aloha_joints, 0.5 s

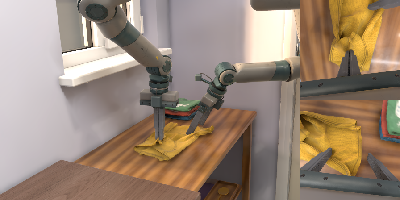R joints -16 19 -29 114 -10 -68 37, 394 -181 799, 47 -1 -88, 0 -100 2, 116. L joints 73 9 -131 96 -121 52 -152, 450 25 830, 4 0 -100, -98 -21 -4, 2. Torso joints 943. Base. Camera -99 1024 1285, 48 -83 -27, -87 -49 -5
[1.267, 0.151, -2.283, 1.682, -2.110, 0.911, -2.650, 0.02, -0.274, 0.323, -0.514, 1.987, -0.169, -1.186, 0.640, 0.91, 0.943, 0.000, 0.000, 0.000]

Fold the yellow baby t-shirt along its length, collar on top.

[1.247, 0.144, -2.294, 1.669, -2.097, 0.896, -2.683, 0.01, -0.273, 0.321, -0.516, 1.983, -0.177, -1.191, 0.639, 0.91, 0.943, 0.000, 0.000, 0.000]
